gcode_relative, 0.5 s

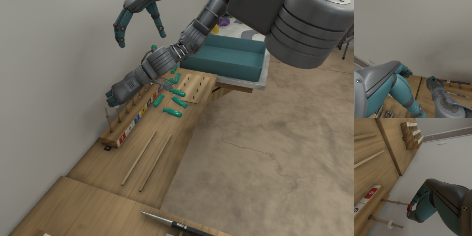R 617 -87 179, 45 -60 -66, 79 61 -1, 7, tips 15 29 124, 16 59 126, 6 44 68, -10 41 60. L 515 -7 422, 0 0 -100, -100 0 0, 96, tips 15 12 123, 21 -106 124, 4 -106 125, -13 -107 122. Base. Camera 669 602 667, -30 -70 -65, -92 39 0

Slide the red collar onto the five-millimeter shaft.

T1 G91 G1 X23.1 Y-5.9 Z0.8 A0.0 B0.0 C1.0 S0.0
